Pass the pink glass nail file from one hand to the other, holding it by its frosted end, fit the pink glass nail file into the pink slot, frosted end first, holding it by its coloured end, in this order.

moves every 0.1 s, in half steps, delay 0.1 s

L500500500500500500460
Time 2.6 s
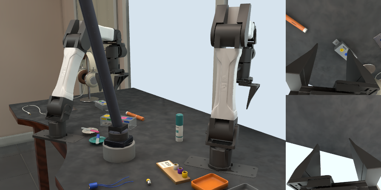C514 R580575508499600500410499544075 L458579594500600499410501544075

L503496484499508501460
L512488460496520502464
L520480427493538502500
L527472398493556502500
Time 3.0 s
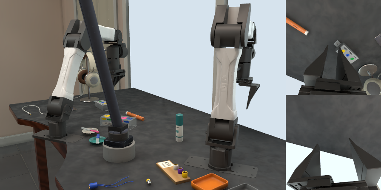C514 R580575508499600500410499544075 L459578590500600498413501549026

L525468380492566503500
L515472373492570503500
L501478377490572502500
L489482380492572503500
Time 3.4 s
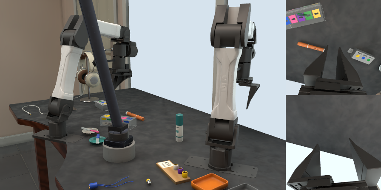C514 R580575508499600500410499544075 L464574571496600494437503578026

L484486389493572502500
L481492399493572502500
L474500406493574502500
L467506408493574502500
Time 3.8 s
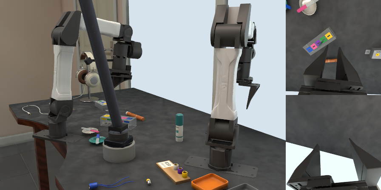C514 R580575508499600500410499544075 L462572553492599492474506596026

L457514413492574503500
L449522422492572506500
L442530429490572508500
L436538434489572512500
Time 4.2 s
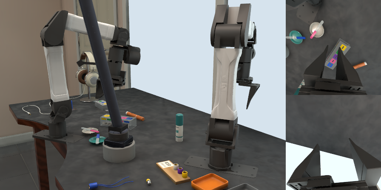C514 R580575508499600500410499544075 L455574539486599491516511598026

L441548446491566510500
L453558463493558507500
L468562479496542504500
L478558488499528504500
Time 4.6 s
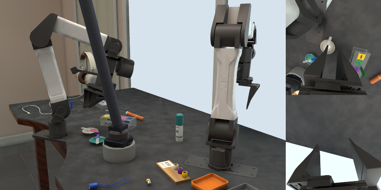C514 R580575508499600500410499544075 L446583530477597492548519585026

L487544496499516504500
hold
hold
L497506500
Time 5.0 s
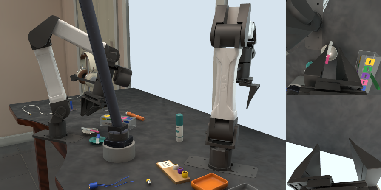C514 R580575508499600500410499544075 L444589528475597493555520581026

hold
hold
L494510500500500497500
L490518496497498492500
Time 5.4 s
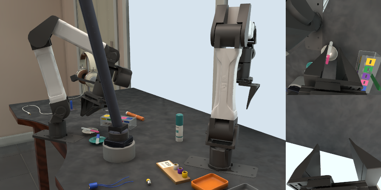C514 R580575508499600500410499544075 L444589528475597493555520581026

L487528494495496485500
L485534492493494483500
L488540495495496485500
L491542495494496489500
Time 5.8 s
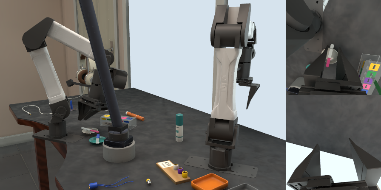C514 R580575508499600500410499544075 L442593527482598490555519582026

L496542496
L494538497496498499500
L496532499
L494526500
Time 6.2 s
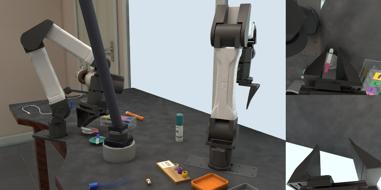C514 R580575508499600500410499544075 L441600527485598488554518582026

L497518500
hold
hold
hold
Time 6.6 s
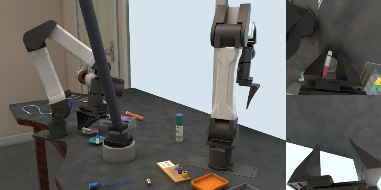C514 R580575508499600500410499544075 L441602527485598488554518582026

R500500500500500500475 L496506499499500501481
hold
hold
L499504499
R497498503501498501500 L501498499
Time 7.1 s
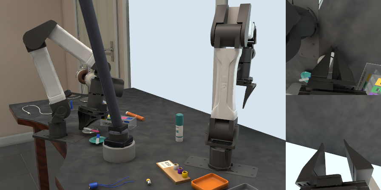C514 R580575508499600500410499544050 L440602527485598488554519582009

R487492521504492504500 L508478497500500497500
R474484541509484508500 L521452495504498493500
R453470568515472511500 L538420497511492485500
R434464583519464515500 L554406500517486475500
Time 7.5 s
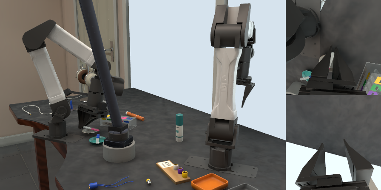C514 R579574510497600502409497541050 L441599527484598488554518582009

R419460584522460517500 L570416506522474463500
R413458578521460519500 L581436511524464452500
R409454571521460519500 L586462512523458448500
R403452566521458519500 L588480512521456446500
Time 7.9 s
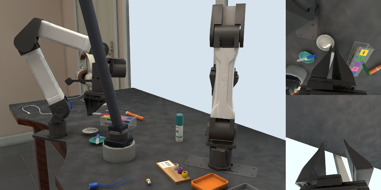C514 R567568524488598513403485520050 L452586528504600499544499590009

R395450559519458520500 L593488514517456442500
R390450554519458520500 L596490516514456440500
R385454544518458522500 L593492519510456439500
R383458534517458520500 L589492521505456440500
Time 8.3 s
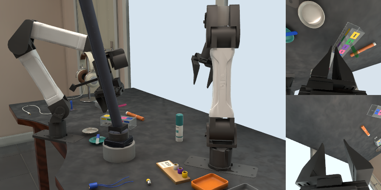C514 R550560535473594520404474494050 L467583531533593515515478596009

R382460526517458520500 L586488521503456440500
R382460520517458520500 L582482523500456438500
R380462513518458522500 L579478523498458436500
R380464508517458520500 L573476523495460437500
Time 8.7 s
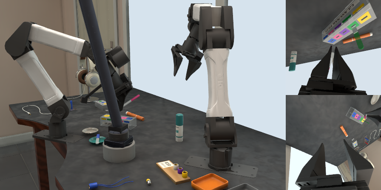C514 R533554540460589522410466472050 L480582534554579528486475596009

R388474504514464518500 L563476519493464442500
R404486502511472515500 L549476514493470451500
R426504498503480511500 L534480510494478462500
R447514496 L522484506496484472500
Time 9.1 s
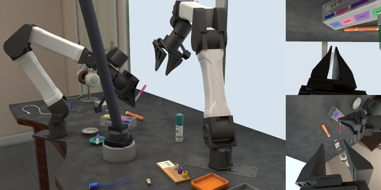C514 R513548541445581519424460449050 L493577538571556542456489589009

R469518499 L510490504
R483516498
hold
R493506499497498503500
